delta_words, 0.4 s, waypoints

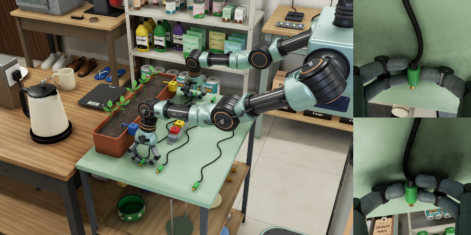R 63 1006 1705, -2 97 23, -91 -11 39, 12, tips 0 -17 129, 12 12 130, -12 13 131. L -151 1007 1208, -18 97 -14, 92 11 -39, 14, tips 0 18 128, 12 -13 130, -12 -13 131. Base. Camera 1827, -1 55 83, 100 2 0

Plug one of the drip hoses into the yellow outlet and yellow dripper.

R right 1 down 4 tipaway 0 close 4t500503499i500493499m500496498 L right 1 down 5 tipaway 0 close 3t500498500i500505501m500502499 B500500500
